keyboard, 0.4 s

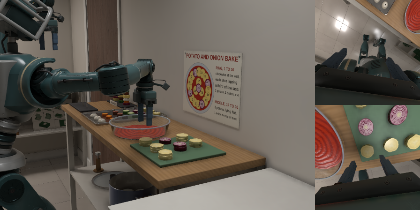R -50 308 1273, -1 100 0, 46 0 -89, 66. L -503 31 1564, 0 100 0, 71 0 -70, 110. Base. Camera 420, 0 19 98, 100 0 0

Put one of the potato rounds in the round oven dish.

R> d2 f7 s4
